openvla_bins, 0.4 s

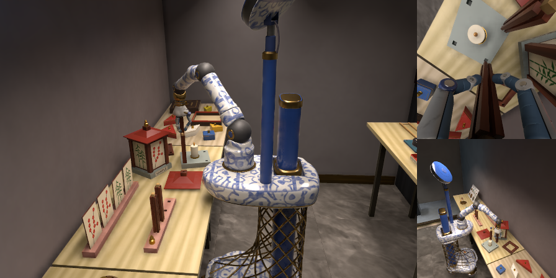R -158 -58 2053, 3 93 37, -99 7 -9, 23, tips 0 -18 145, 18 10 146, -17 10 146. Base. Camera 920, -3 -92 -39

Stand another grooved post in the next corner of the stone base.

128 150 138 128 129 129 14 128 128 128 128 128 128 128 128 128 128 128 128
